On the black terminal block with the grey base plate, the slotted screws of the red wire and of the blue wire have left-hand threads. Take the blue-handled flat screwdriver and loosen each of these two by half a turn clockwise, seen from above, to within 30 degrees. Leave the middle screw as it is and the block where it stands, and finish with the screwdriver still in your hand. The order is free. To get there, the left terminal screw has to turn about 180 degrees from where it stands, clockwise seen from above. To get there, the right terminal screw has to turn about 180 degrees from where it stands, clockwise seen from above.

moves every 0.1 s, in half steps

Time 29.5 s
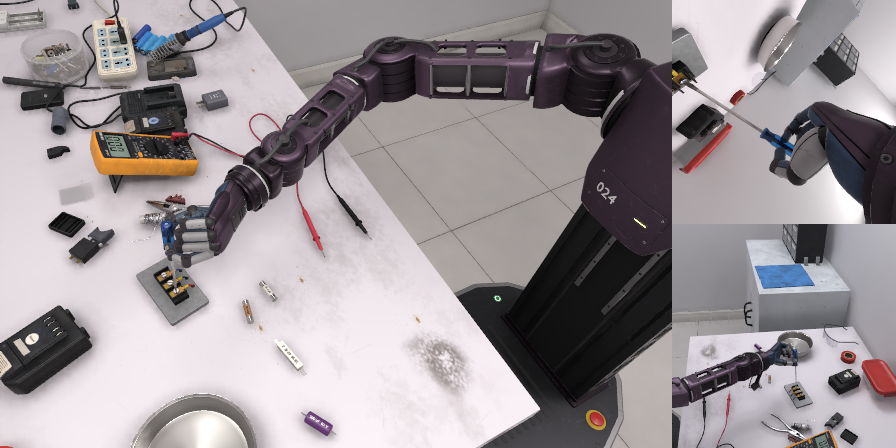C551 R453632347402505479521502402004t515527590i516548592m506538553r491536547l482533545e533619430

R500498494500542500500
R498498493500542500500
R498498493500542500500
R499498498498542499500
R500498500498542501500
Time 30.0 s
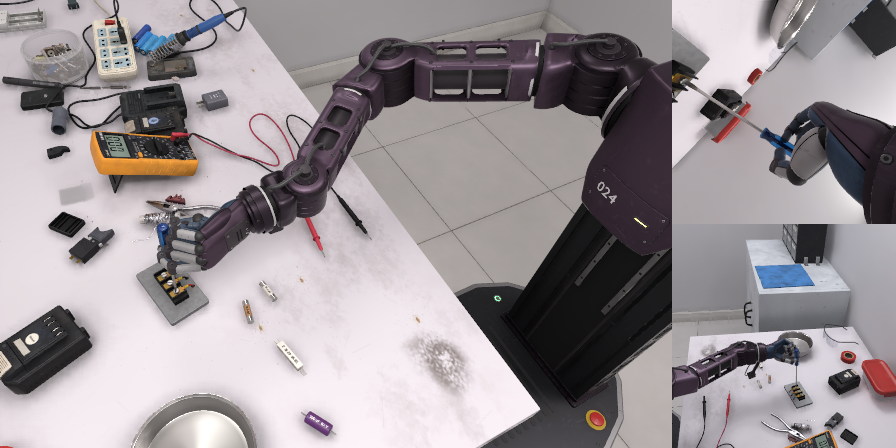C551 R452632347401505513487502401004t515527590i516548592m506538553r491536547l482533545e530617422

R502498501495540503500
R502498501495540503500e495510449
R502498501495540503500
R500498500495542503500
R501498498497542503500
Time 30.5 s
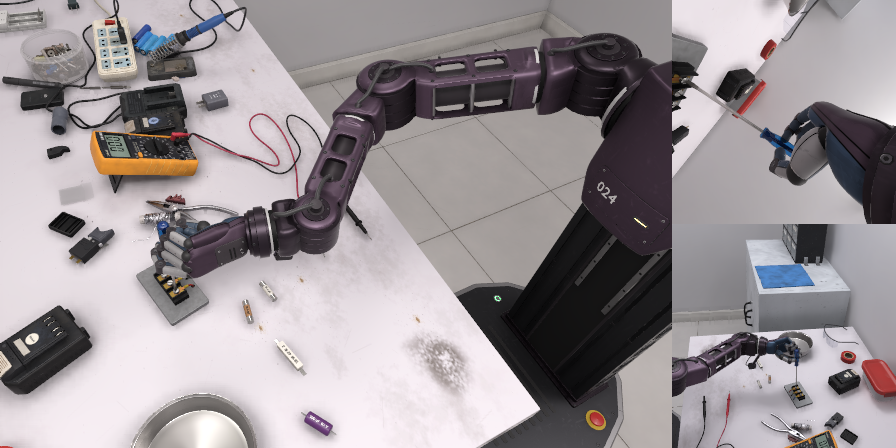C551 R452632348409505541459498409004t515527590i516548592m506538553r491536547l482533545e529619410

R503498497497540503500
R501498496499540504500
R501498496499538502500
R501498496500526500500
R503498497500512500500
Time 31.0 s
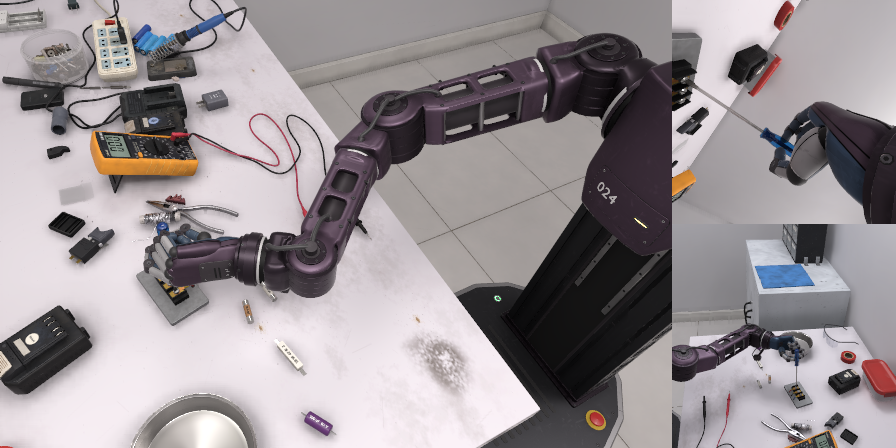C551 R453632348428504569431496428004t515527590i516548592m506538553r491536547l482533545e531621394

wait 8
R502500501
hold
R502502501
R502498499
hold
hold
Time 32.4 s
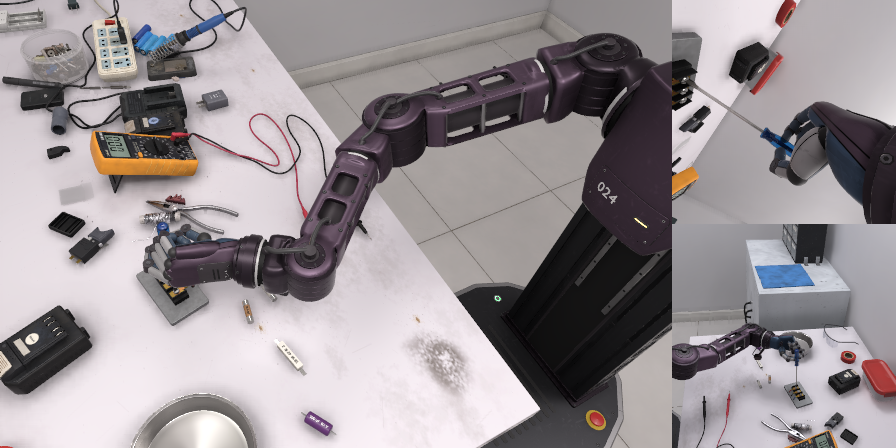C551 R453632348429504570430496429004t515527590i516548592m506538553r491536547l482533545e531621393

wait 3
Rt501504499i501495498l500499501
Rt499500500i500499500l500500501
Rt500498500i500502500l500501500
Rt500497499i500504499l500501499
Rt500497500
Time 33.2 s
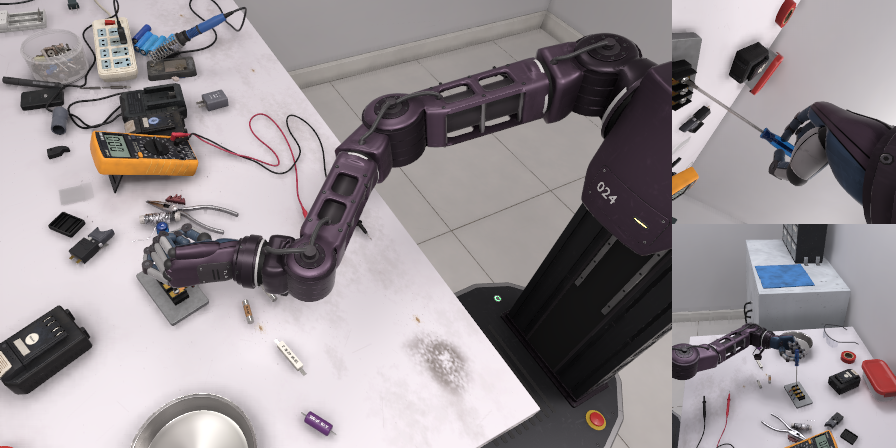C551 R453632348429504570430496429007t515524590i516551592m506538553r491536547l482534546e531621393

Rt500498500
Rt500501500i499502500m500499504r500500502l501500501
Rm500499506r500500503
hold
Rt500501500r500500502l500500501
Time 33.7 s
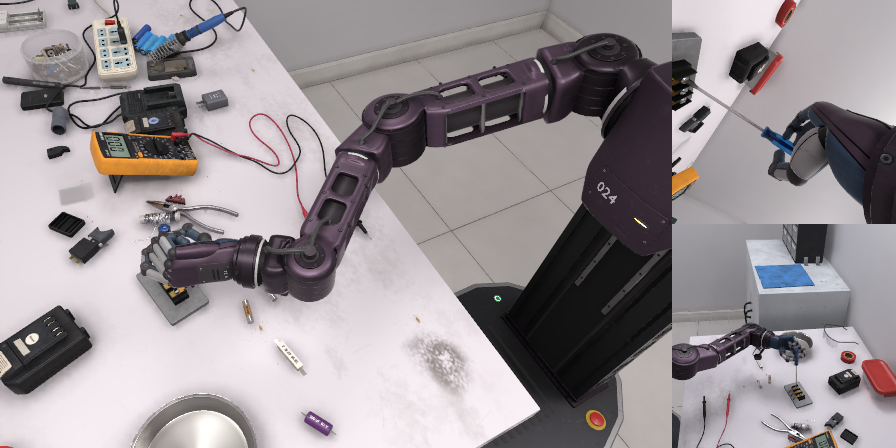C551 R453632348429504570430496429008t515524590i515554591m506536558r491536550l482534546e531621393

Ri500501500m500500502r500498503l500500501
Rm500500503r500498503l500500501
R502498501500494500500r500499503l500500501
R504498501498480499500r500499502l500500501
R505498504497468497500r500500502l500500501
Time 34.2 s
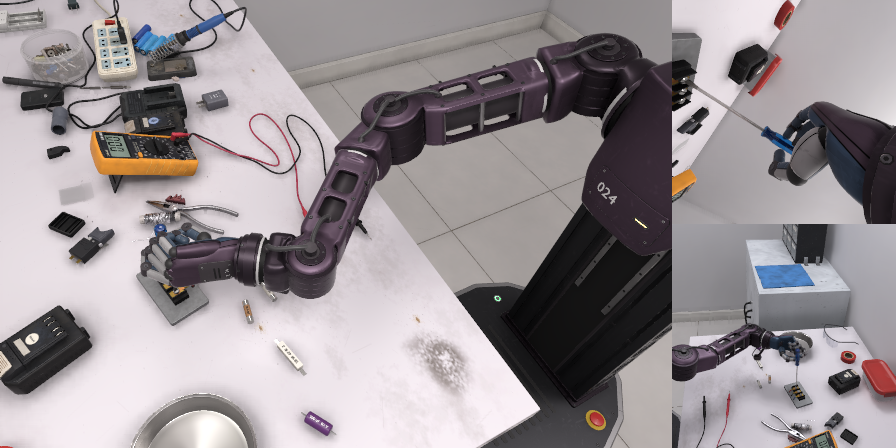C551 R453632348426505567433496426009t515524590i515555591m506536561r491534554l481534548e531621396

R507498506495462495500l500500501
R507498506497460495500
R505500505497460495500m499500501r500500501l501500501
R505500505497458497500
R505498505499460498500
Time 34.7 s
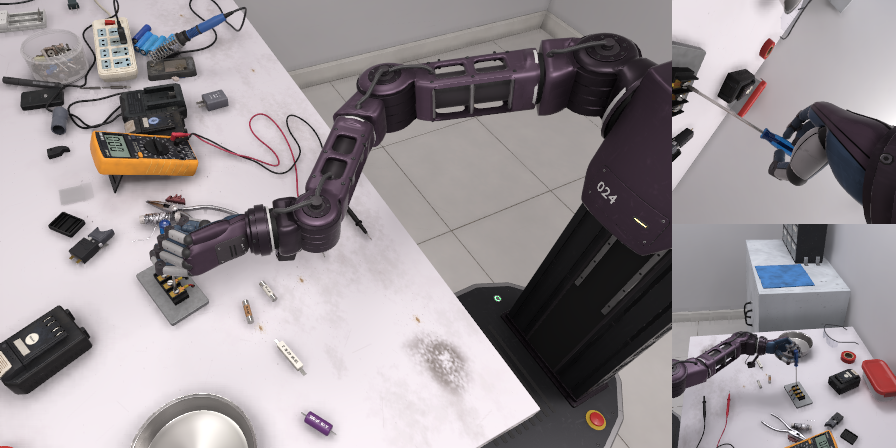C551 R453632349409510539460495408008t515524590i515555591m505536562r491534555l482534549e530620413

R505498505500460500500l500499501
R503498505500460500500
R503500505500458500500
R503498505500458500500
R503498505500460500500
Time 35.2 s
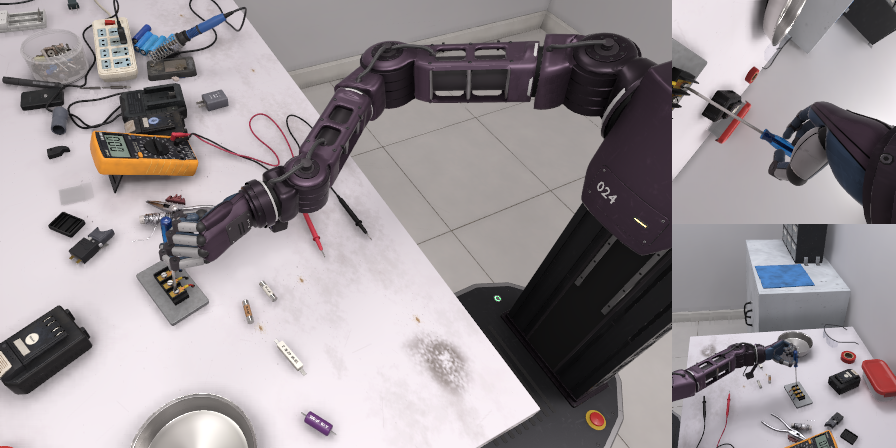C551 R453632349401510507493495400008t515524590i515555591m505536562r491534556l482533550e532619426

R502498507500460500500
R502498507500460500500
R502498507500458500500
R501498504500458500500
R501498504500458500500
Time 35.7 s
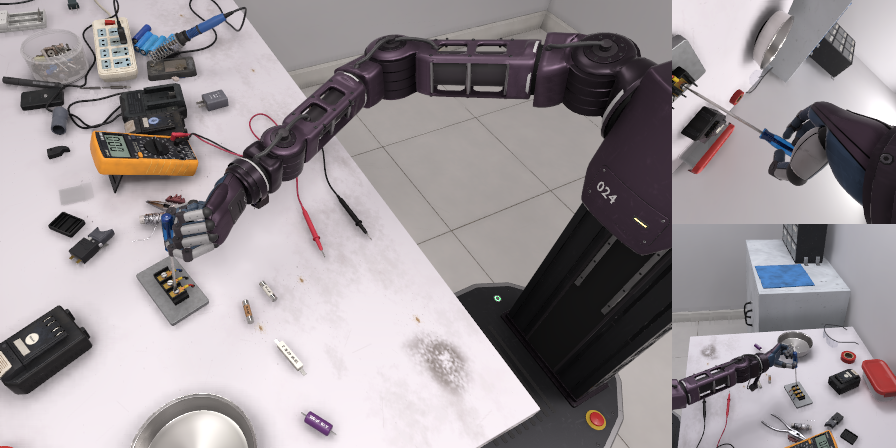C551 R453632349404510474526495403008t515524590i515555591m505536562r491534556l482533550e534620432

R501498504500460500500
R501500504500460500500
R499498504500460500500
R499498502500458500500
R499496504500460500500
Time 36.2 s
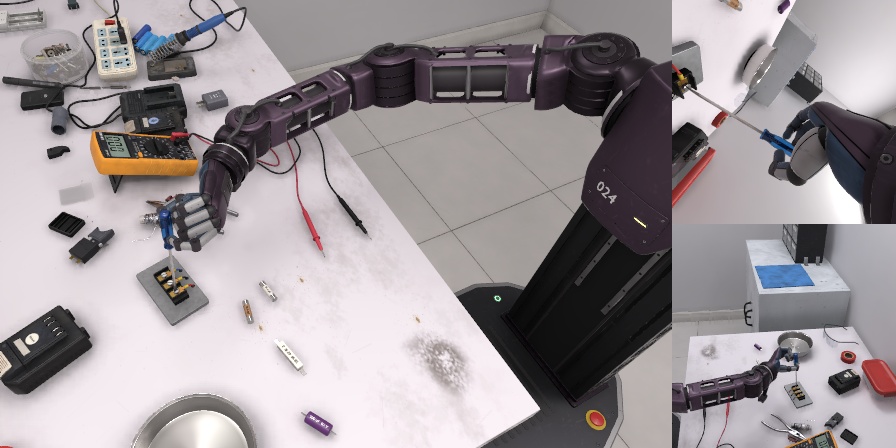C551 R453632350416510447553495415008t515524590i515555591m505536562r491534556l482533550e532621427

R499500504500462500500
R499498502500466500500
R504498501500476500500
hold
R504498501
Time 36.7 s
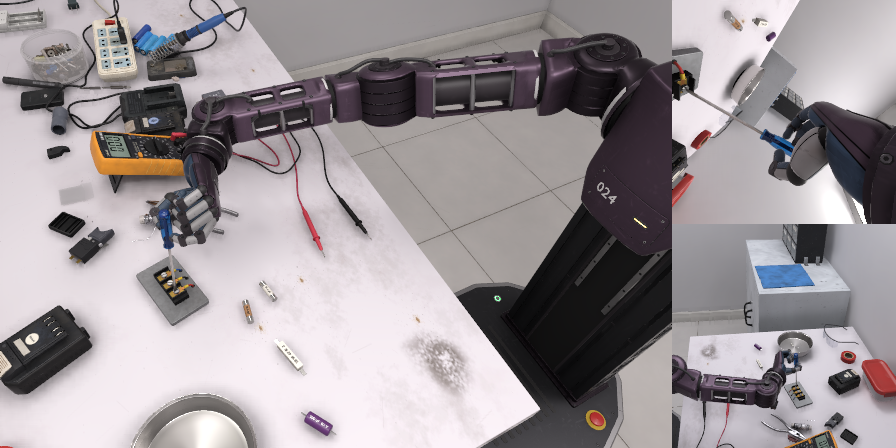C551 R453632350433510426573495432008t515524590i515555591m505536562r491534556l482533550e529617410

hold
hold
Rt500504500i500496500
Rt500505500
Ri500495500
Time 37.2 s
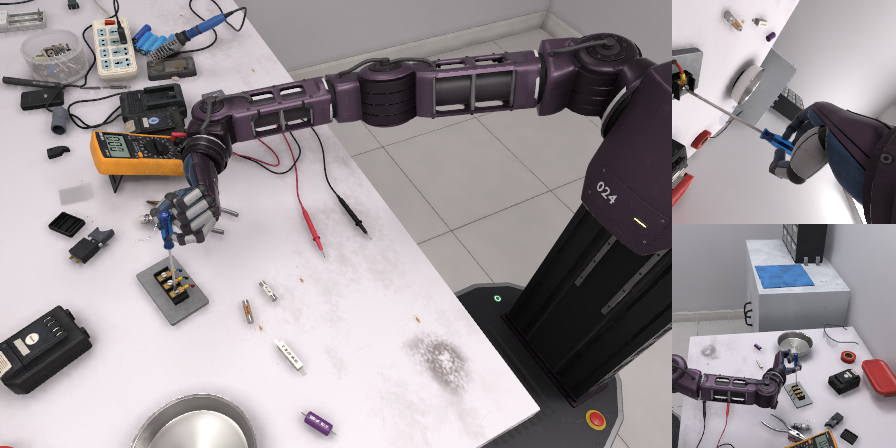C551 R453632350433510427573495432005t515527590i515552592m505536562r491534556l482533550e529617410

Rt500498500i499500500
Rt500501498i501497498m500500499r500500499l501500499
Rt500505496i501494496m501500497r500500497l501500498
Rt501508496i502492496
Ri501493497m500500497l501500498
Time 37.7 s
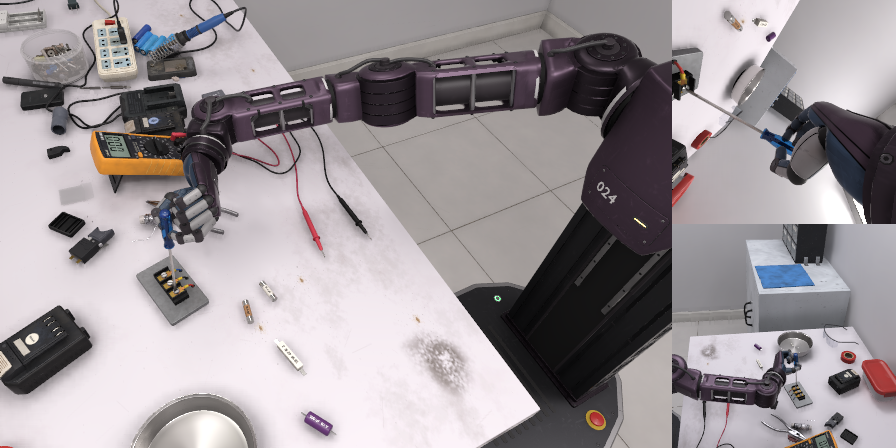C551 R453632350433510427573495432003t515528589i515550590m506536560r491534553l482533548e529617410

Rt500507497i501492497m500500497r500500498l501500498
Rr500500498
Rt501508497m500500497r500500498l500500498
Ri502492496r500500498l500500498
hold
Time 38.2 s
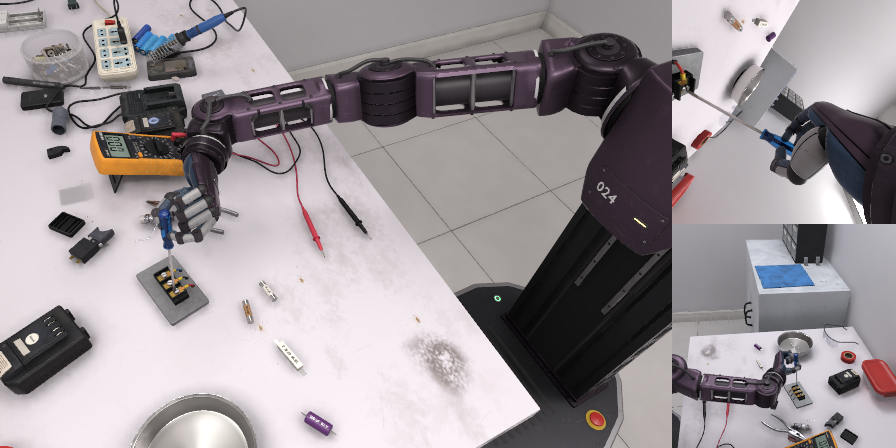C551 R453632350433510427573495432002t515528590i516550591m505536555r492533550l482533545e529617410

Rm500500498r500500498l500501498
hold
hold
Rm500501499r500501499l501499502
hold
hold
Rl501499502
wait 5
R501500496500512500500
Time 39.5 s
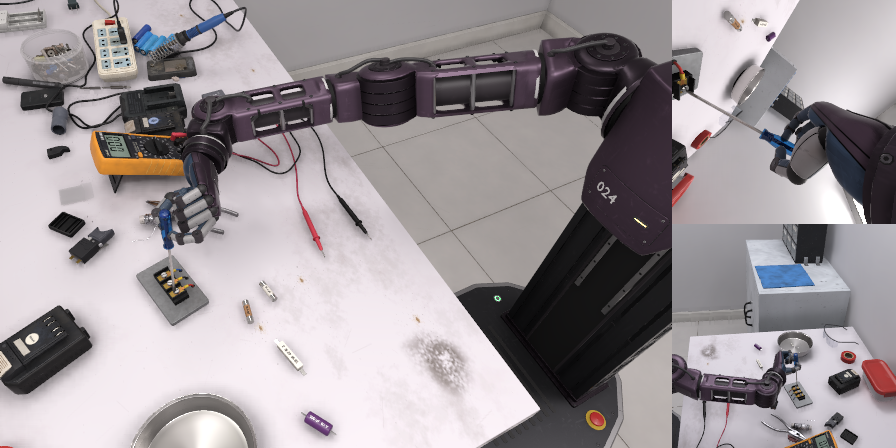C551 R453632350433510427573495432003t515528590i516550591m505537553r492534548l483532547e529617410

R504498495500526500500
R507498498500536500500
R509498496500538500500
R508498494500540500500
R508498492499540502500
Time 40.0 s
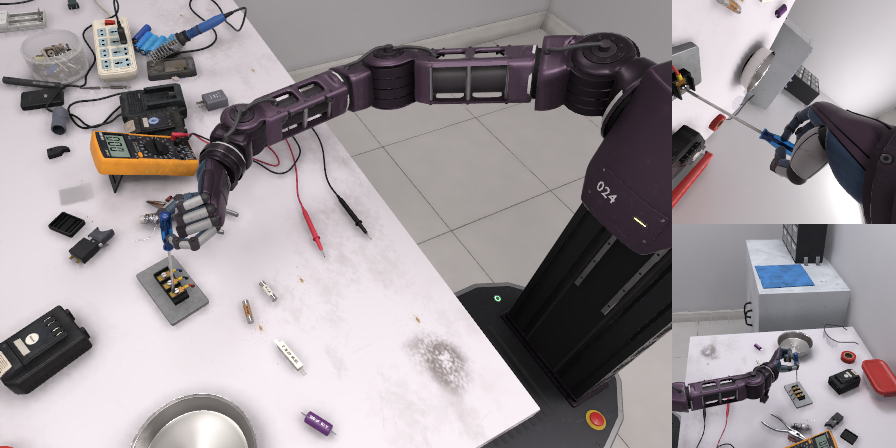C551 R453632349416511447553495415003t515528590i516550591m505537553r492534548l483532547e533622428

R506498493499540502500
R506498493500540500500
R504498495500540500500
R504498493500540500500
R502498494500540500500
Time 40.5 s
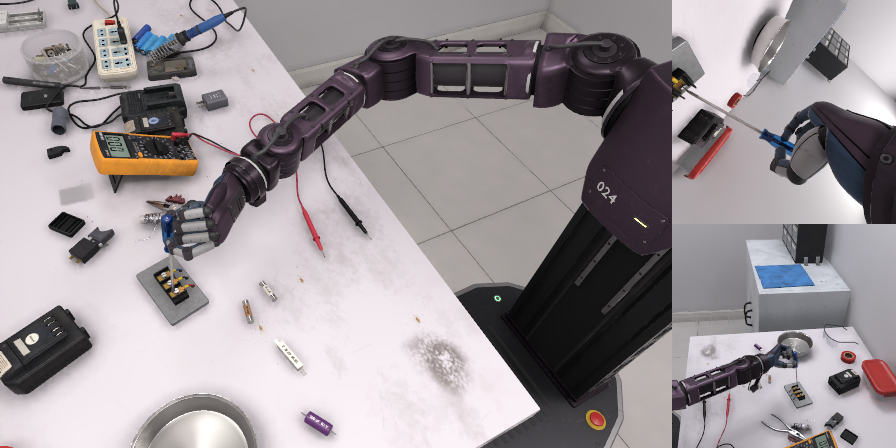C551 R453632349404510473526495404003t515528590i516550591m505537553r492534548l483532547e533620432

R502498494500542500500e488472482
R502498494502542501500
R502498492501542502500
R502498492502540501500
R502498494500540500500
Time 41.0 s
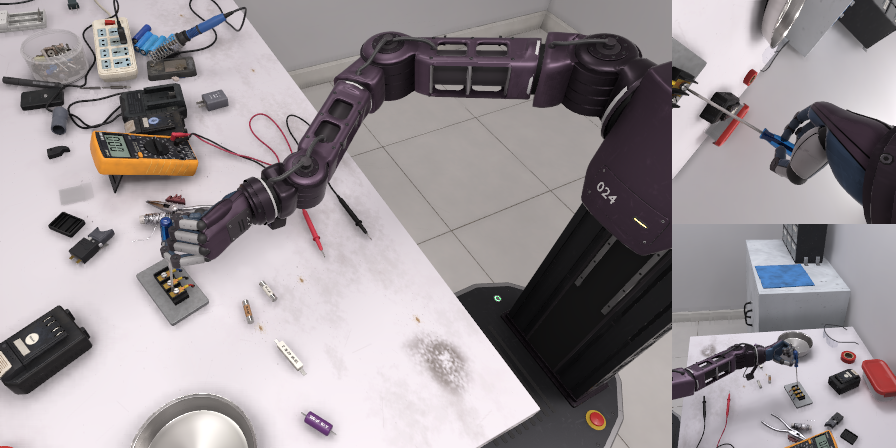C551 R453632349401510510490495401003t515528590i516550591m505537553r492534548l483532547e531616425

R502498494500540500500
R500498494500542500500
R500498494500542500500
R500498494500542500500
R500498494500540500500
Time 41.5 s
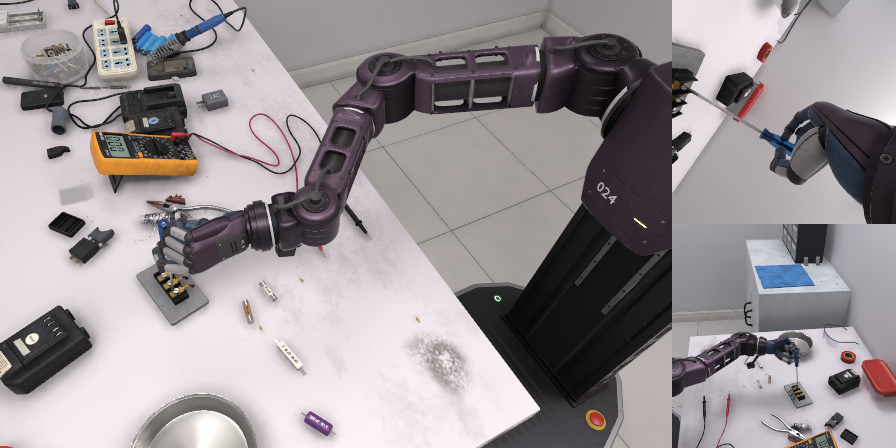C551 R453632349408511539461495408003t515528590i516550591m505537553r492534548l483532547e529617412

R500498494500540500500
R500498494500540500500
R500498494502540501500e507498421
R500498494502532501500
hold
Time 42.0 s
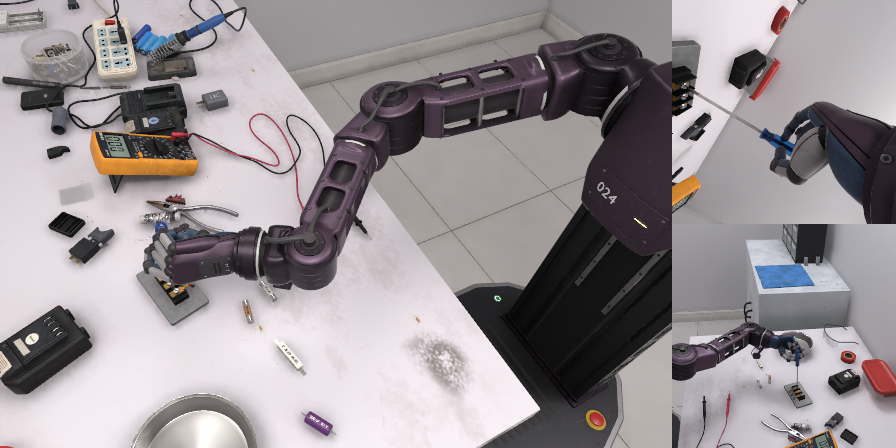C551 R453632348427510568431496427003t515528590i516550591m505537553r492534548l483532547e530618395

hold
hold
hold
R502494499
R502488501500498500500
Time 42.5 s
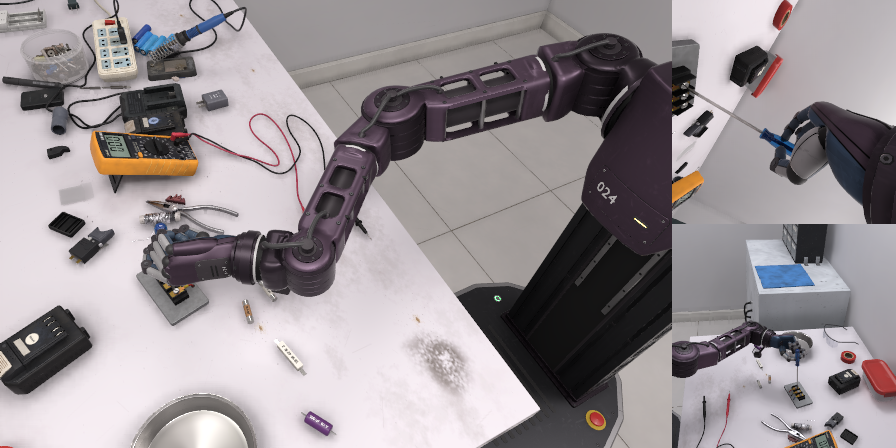C551 R453632348429510569430496429003t515528590i516550591m505537553r492534548l483532547e530618393

R498476506497486497500
R494466513493474494500
R488462520492466492500
R484466521492462490500
R480474521493462488500
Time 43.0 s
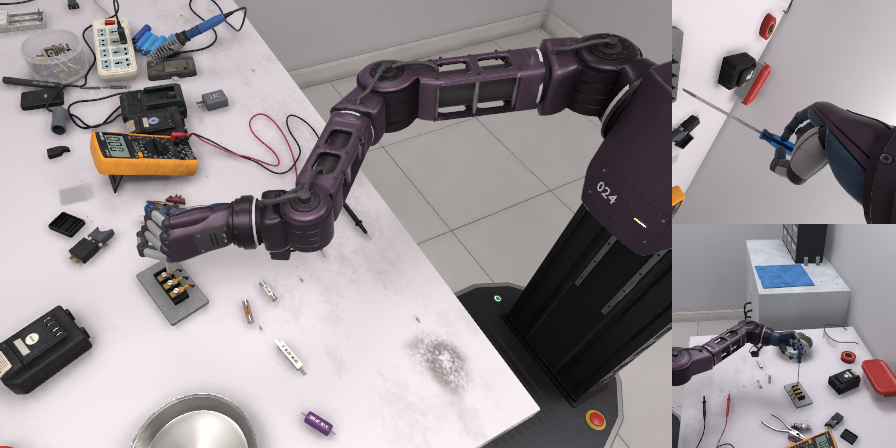C551 R450625351417517554445495417003t515528590i516550591m505537553r492534548l483532547e528614407

R477478523495462488500
R472482526495462488500
R470486527495464488500
R473492524496470491500e502474538
R480494519498478493500
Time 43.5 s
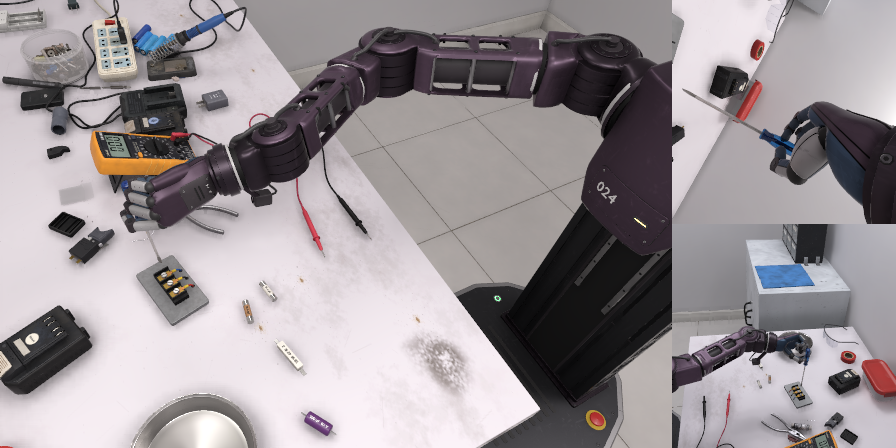C551 R443622355408527529469496405003t515528590i516550591m505537553r492534548l483532547e529609420

R489496509499486498500
hold
hold
hold
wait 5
R512512493503494505500
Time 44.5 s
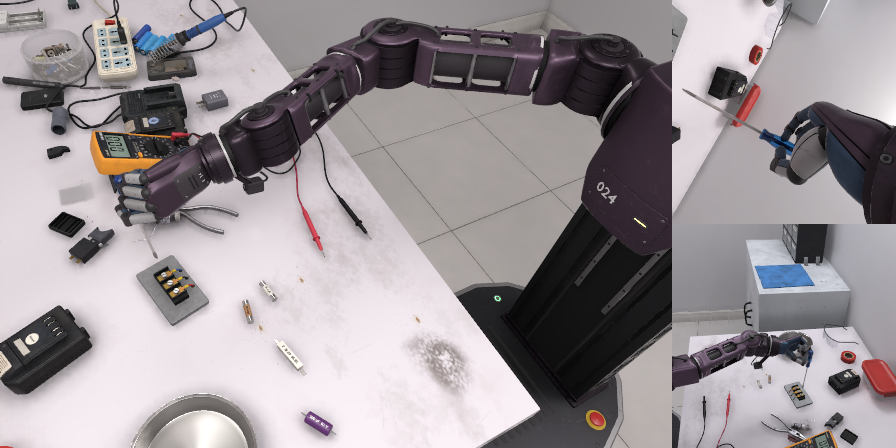C551 R441622357406528521477495403003t515528590i516550591m505537553r492534548l483532547e529607422

R520526487506486510500
R527536485508478515500
R524534488508474515500
R521528491506476514500
R516520494504482509500
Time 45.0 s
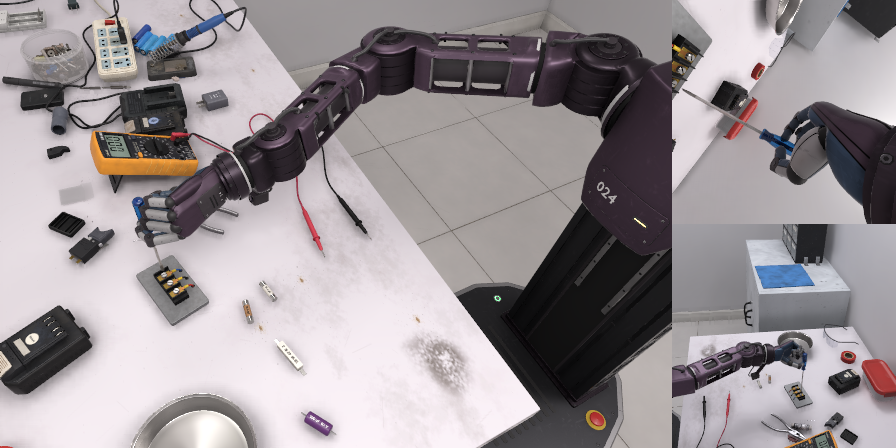C551 R445629354402518507493499400003t515528590i516550591m505537553r492534548l483532547e531614426

R509510496502490507500
R505504497501496502500
R502500499
hold
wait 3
R502500499
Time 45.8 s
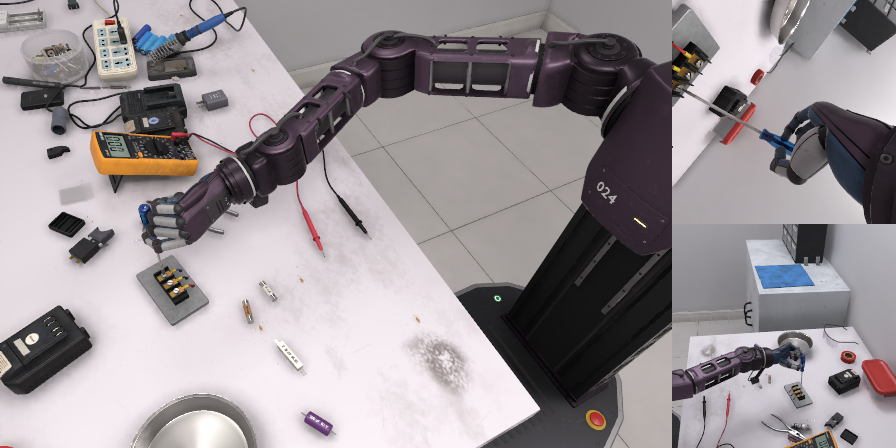C551 R446631353401516503497500400003t515528590i516550591m505537553r492534548l483532547e531615427

R502502499
R502504499
hold
R502502501
R502498501
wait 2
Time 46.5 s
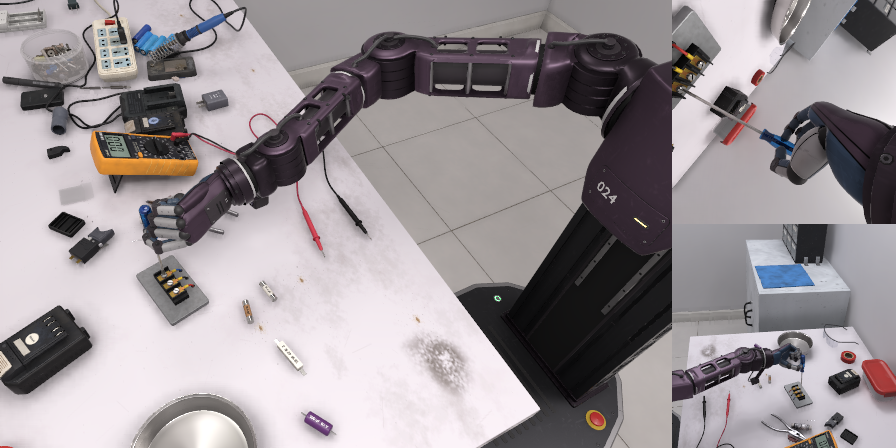C551 R446631353401516503497500400003t515528590i516550591m505537553r492534548l483532547e531616427

R502498499
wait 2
R504496499500484500500
R504494499501468498500
R502494501503458497500
R502494501503458497500
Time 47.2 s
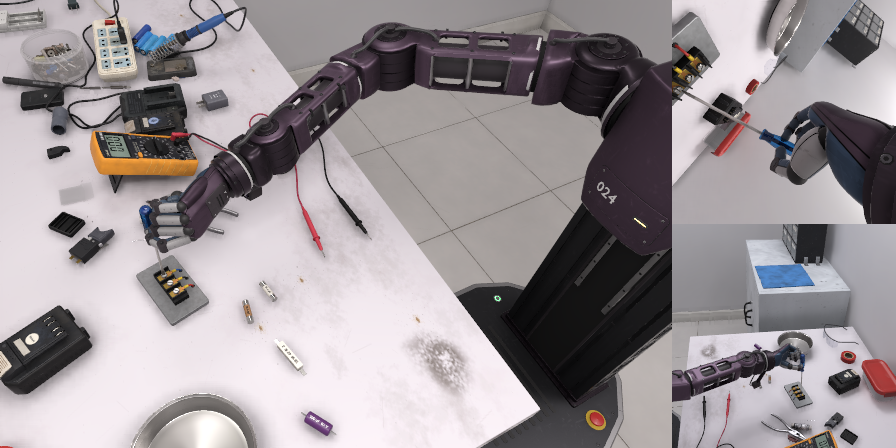C551 R446631353402517487513501401003t515528590i516550591m505537553r492534548l483532547e531612429

R502496501503458497500
R501496502501460498500
R502496501501472498500
hold
hold
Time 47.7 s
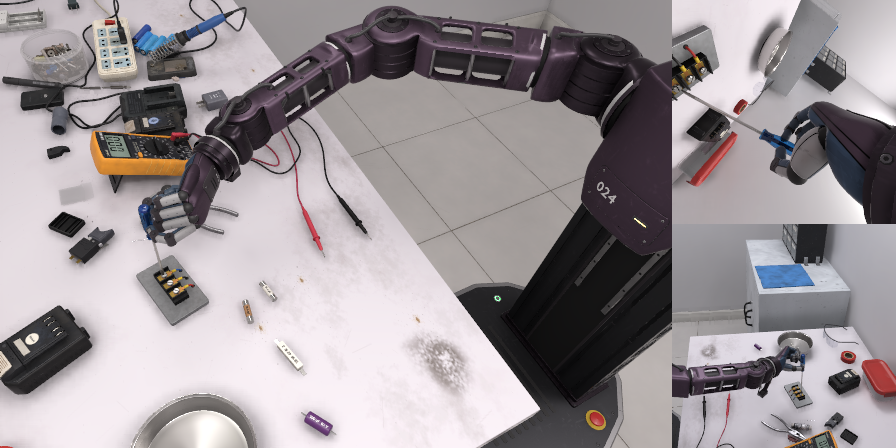C551 R446631352409519463538501408003t515528590i516550591m505537553r492534548l483532547e530606427

R504500499
hold
hold
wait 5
R500498500
R499500502499500498500
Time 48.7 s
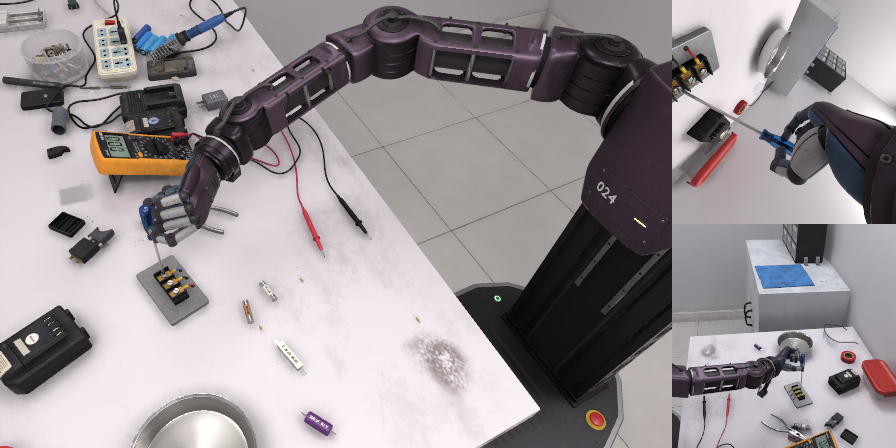C551 R447631352409519463538501408003t515528590i516550591m505537553r492534548l483532547e530606427

R499502502
hold
R502500499
hold
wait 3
R502500499499502502500
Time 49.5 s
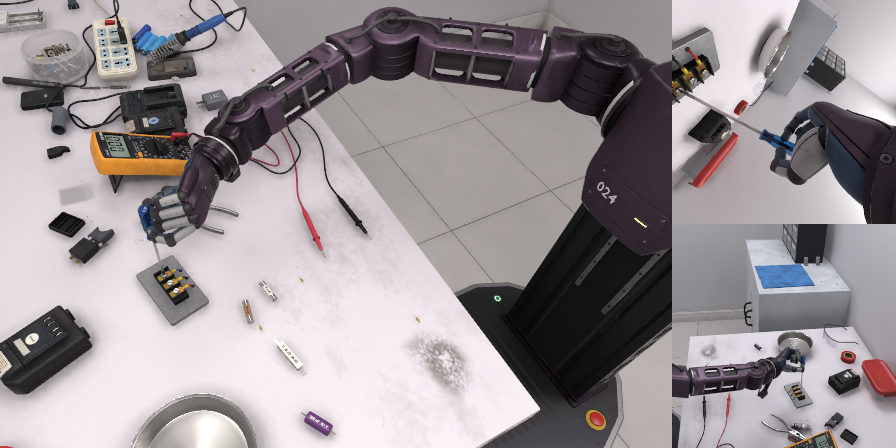C551 R446631353409520463538500408003t515528590i516550591m505537553r492534548l483532547e530606427

R502502499499504502500
hold
R502498499500500500500
R502498501
hold
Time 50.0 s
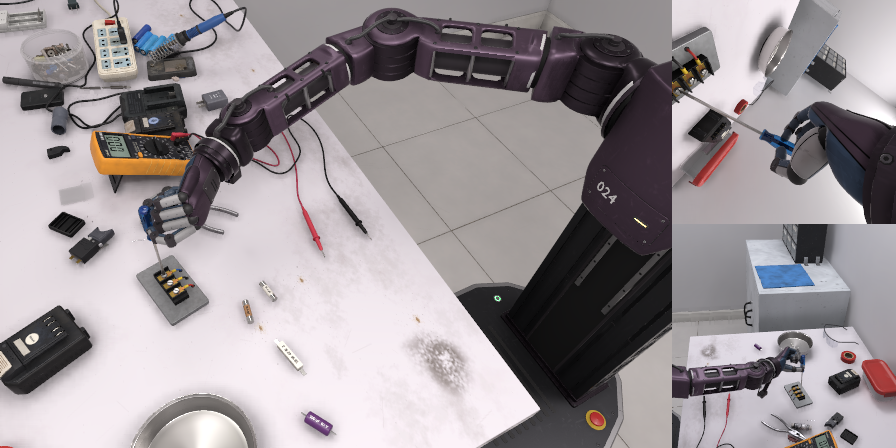C551 R446631352409519463537500407003t515528590i516550591m505537553r492534548l483532547e530607427

hold
hold
hold
R502498499500504500500
R502500501500508500500
R502500501500510500500
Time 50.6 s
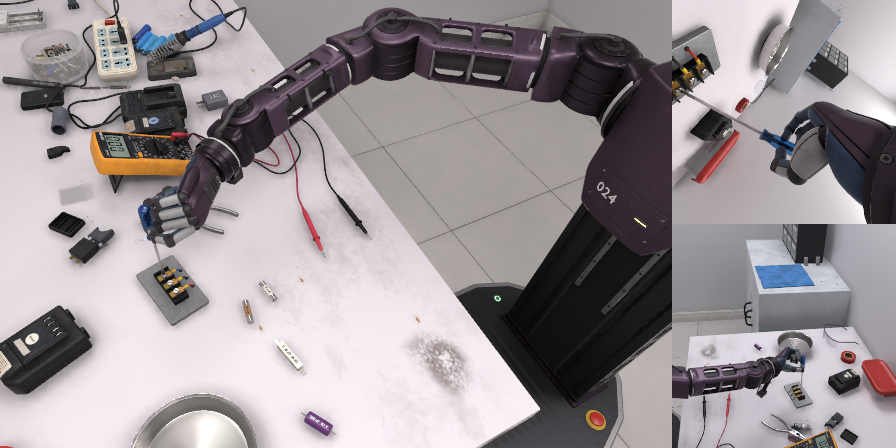C551 R446631353408519466534500406003t515528590i516550591m505537553r492534548l483532547e530607427

R502500501500508500500
hold
R502500499499502502500
hold
hold
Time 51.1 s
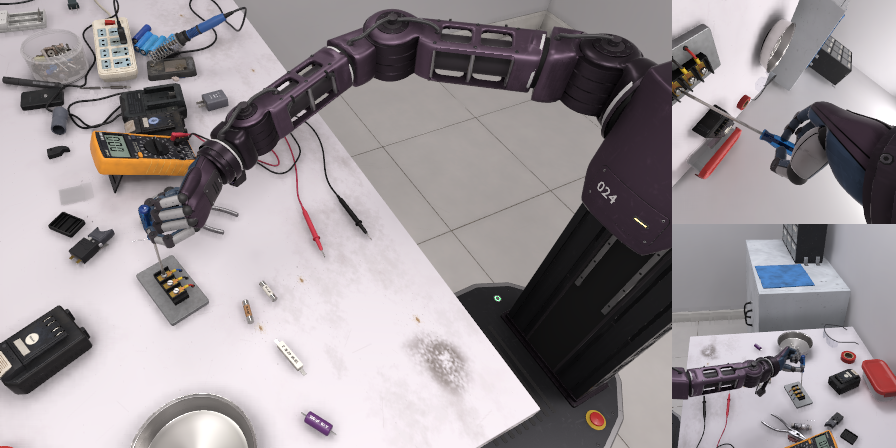C551 R446631353407519469532500405003t515528590i516550591m505537553r492534548l483532547e530608428

R500500500
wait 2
R502498499501492498500
R502498501502484499500
R500498500502480499500
R500498500500480500500
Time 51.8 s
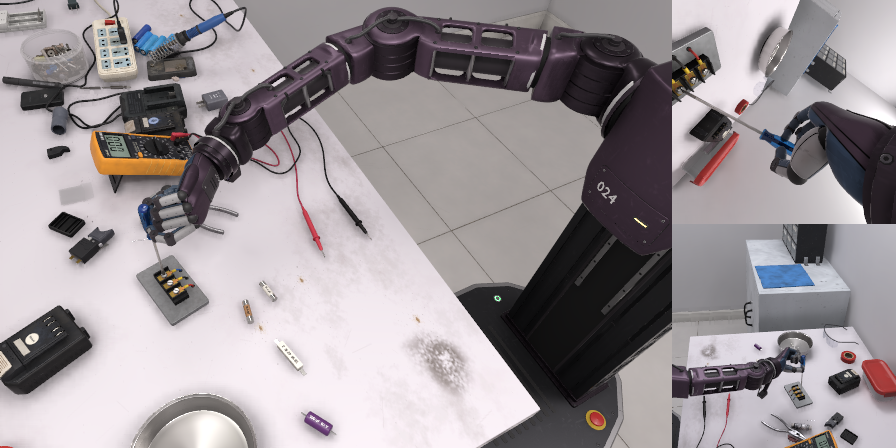C551 R446631353410520462539500408003t515528590i516550591m505537553r492534548l483532547e530606427

R502498499500486500500
hold
hold
hold
R501500498500504500500
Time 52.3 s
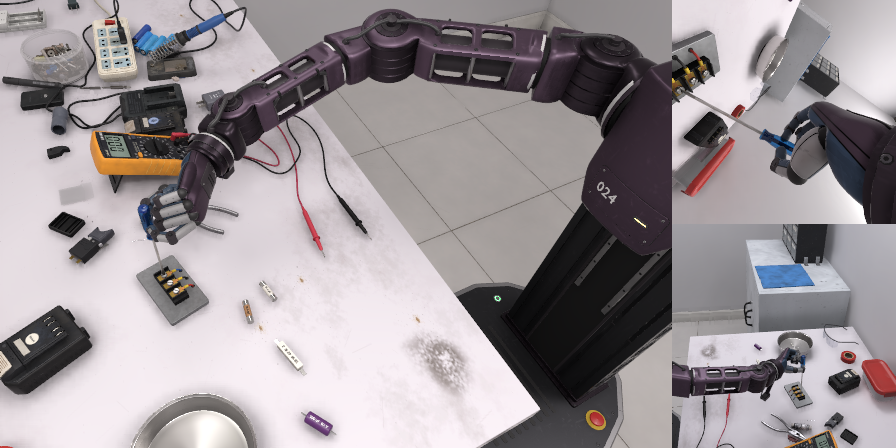C551 R446631353412520456545500410003t515528590i516550591m505537553r492534548l483532547e530606425

R502500499500512500500
R502502499499514502500
R502498499500498500500
hold
hold
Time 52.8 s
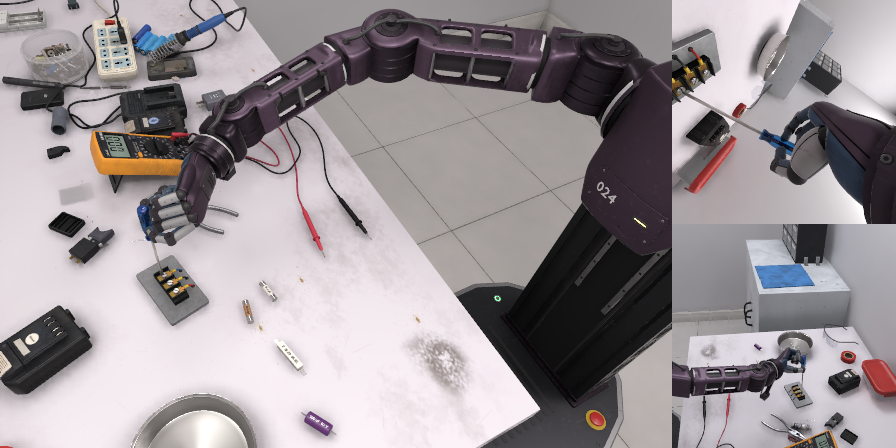C551 R446632353411520458543500410003t515528590i516550591m505537553r492534548l483532547e530606425

hold
hold
hold
R504498501499510502500
R503498503499518502500
R503500503499520502500
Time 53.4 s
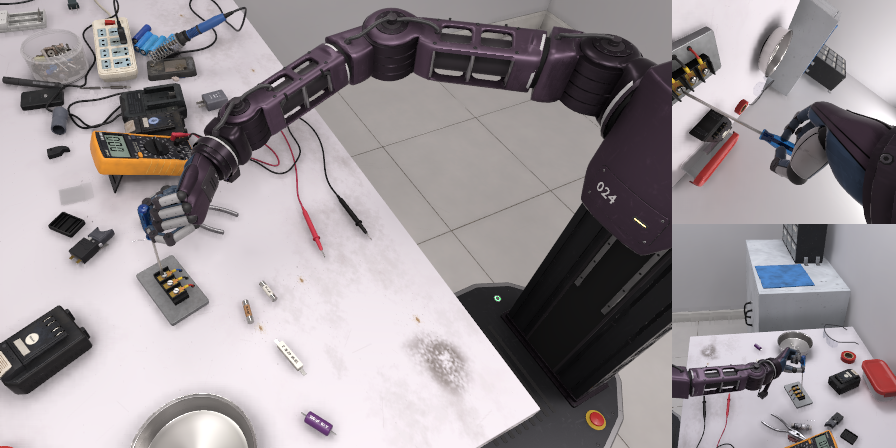C551 R446631353409519465536500407003t515528590i516550591m505537553r492534548l483532547e530607427

R504498501499514502500
R502500499
R502498499
R502498499500502500500
hold
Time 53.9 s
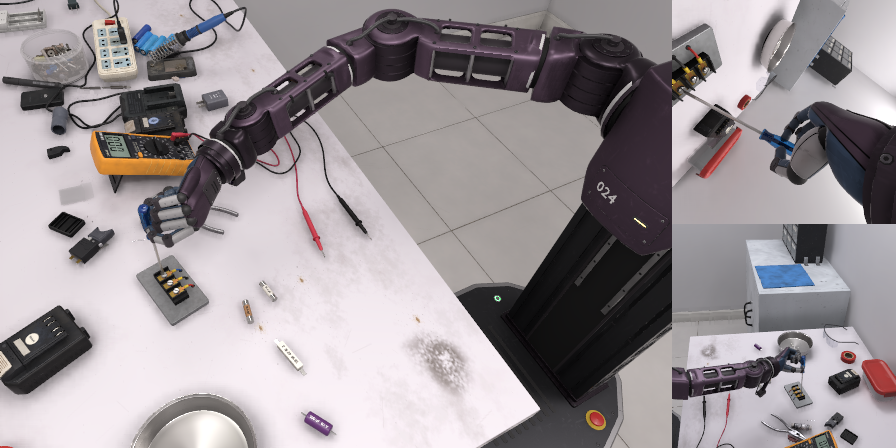C551 R446632353407519469531500405003t515528590i516550591m505537553r492534548l483532547e530608428

hold
R502498501
R502498501500496500500
R502500499500490500500
R502500499500490500500
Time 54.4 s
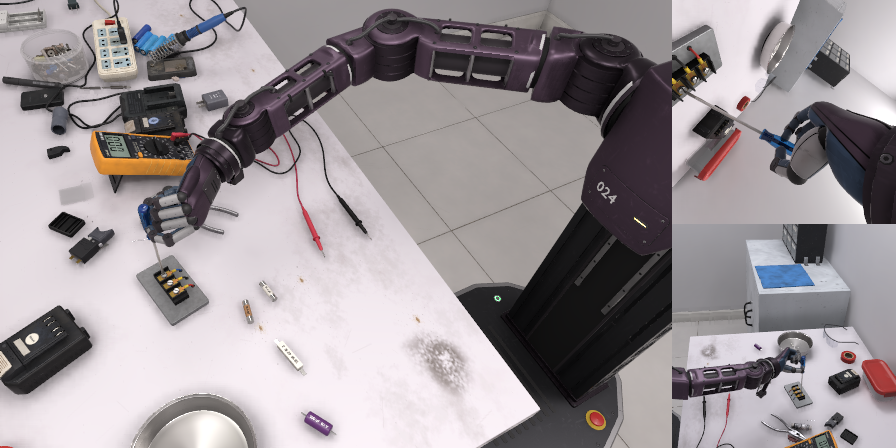C551 R446632353408519466535500406003t515528590i516550591m505537553r492534548l483532547e530607428

hold
R502500499500498500500
R502502499
hold
R502498499
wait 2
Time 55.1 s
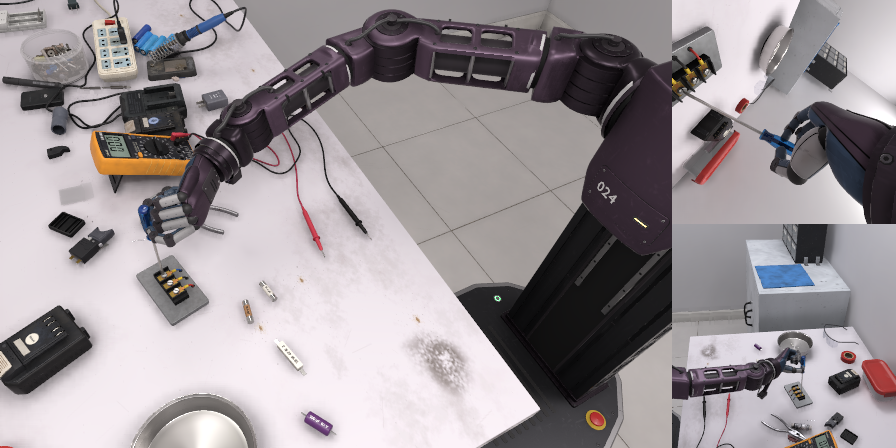C551 R446632353409519464536500407003t515528590i516550591m505537553r492534548l483532547e530607427

hold
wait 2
R501498498500514500500
R501498498500528500500
R501498496500538500500
R499498498502540501500
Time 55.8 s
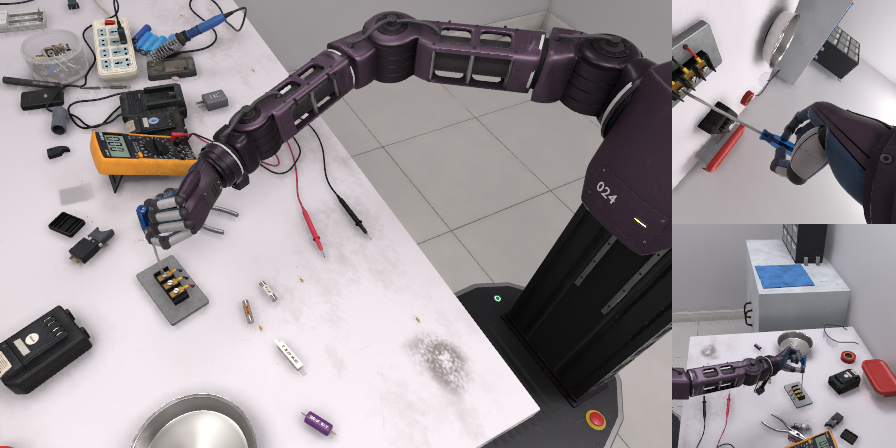C551 R445632353405519475526500403003t515528590i516550591m505537553r492534548l483532547e531609428

R499498496502540501500
R499498496499540502500
R501500498499540502500
R502500501497540503500
R504498501496540505500
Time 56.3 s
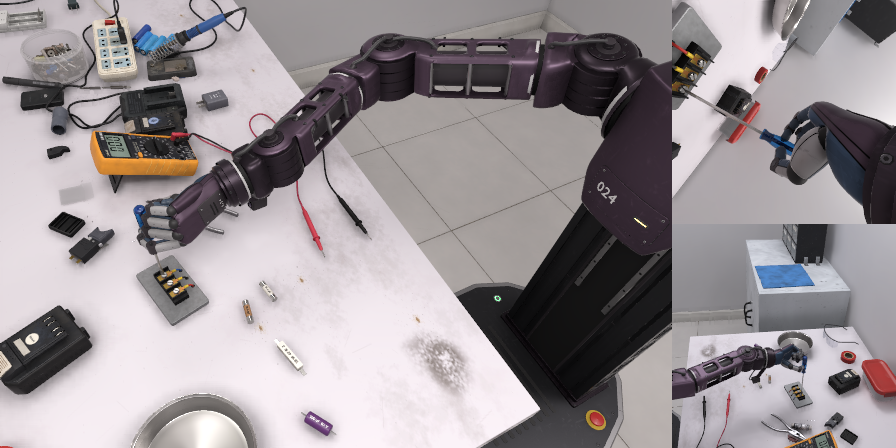C551 R445632354402519510490500401003t515528590i516550591m505537553r492534548l483532547e531616425

R506498502496540507500
R508498502498540508500
R508500500497540510500
R509500498497540510500
R509500496497540510500
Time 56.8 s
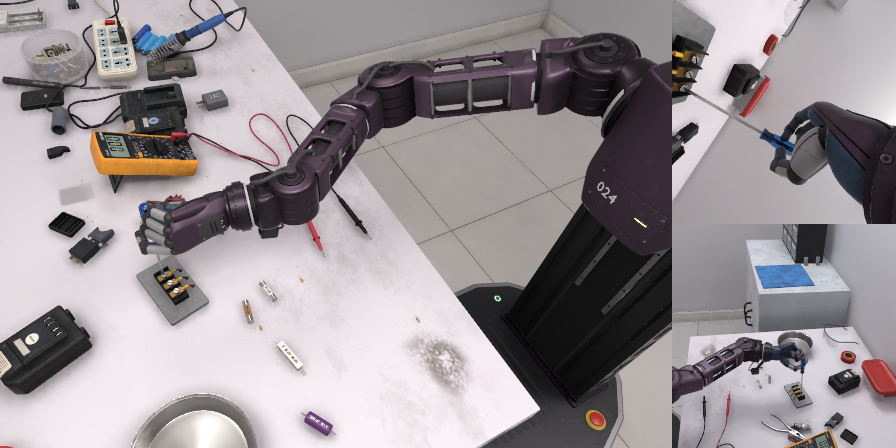C551 R446632355410514540459495409003t515528590i516550591m505537553r492534548l483532547e530623415

R507500496498538508500
R507500496500538506500
R503498497501540504500
R499498496499540502500
R498498493500540500500
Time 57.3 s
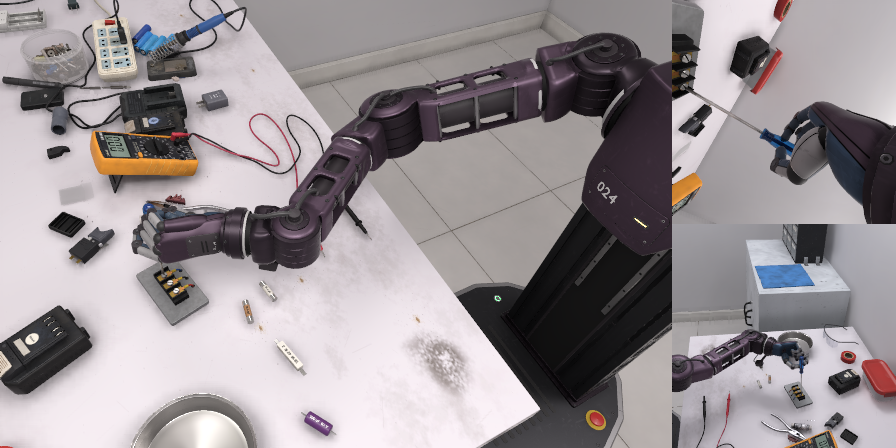C551 R447632356427511567432492427003t515528590i516550591m505537553r492534548l483532547e531625399

R500498494500538500500
R501498496502526501500
hold
hold
hold
